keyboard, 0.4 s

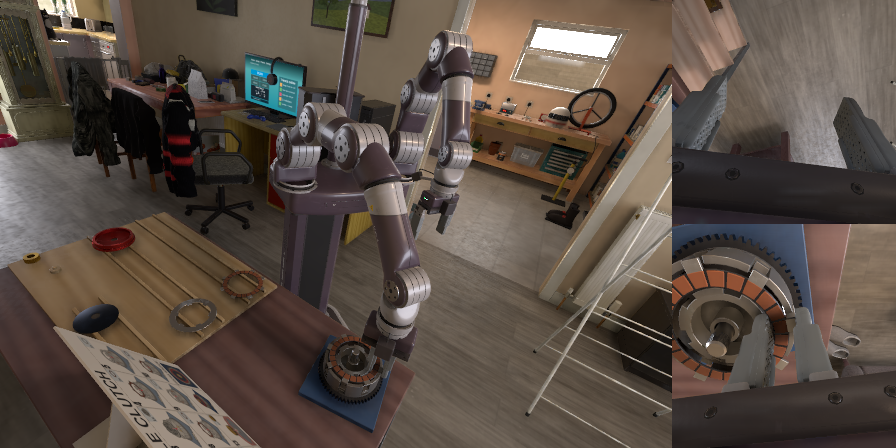R 177 573 404, 0 100 -1, 92 -1 -39, 21. L 325 427 738, 0 100 0, 89 0 46, 94. Base. Camera 665, 8 51 86, 99 -15 0

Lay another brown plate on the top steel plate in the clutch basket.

R> a1 f2 x21
